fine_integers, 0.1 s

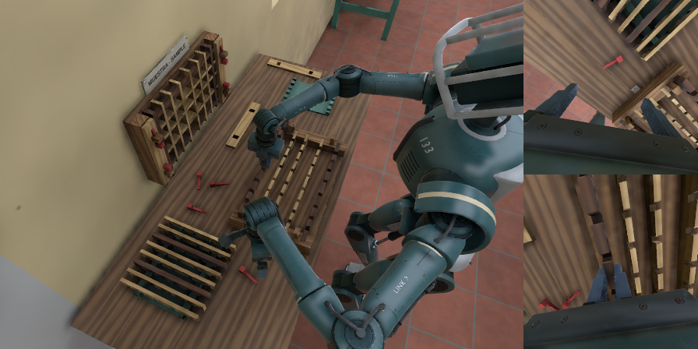R 536 -5 87, 0 -3 -100, -100 1 0, 13. L 420 340 170, 0 0 -100, 48 -88 0, 110. Base. Camera 285 689 1039, 21 -55 -81, -93 -37 1
53621,-530,8652,21921,-22161,313,1327,42001,33997,17028,30407,7729,-6,11000,0,0,0

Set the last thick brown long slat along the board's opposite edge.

53657,-254,8401,22001,-22249,242,14,41989,34011,17031,30406,7727,-3,11000,-12,11,1
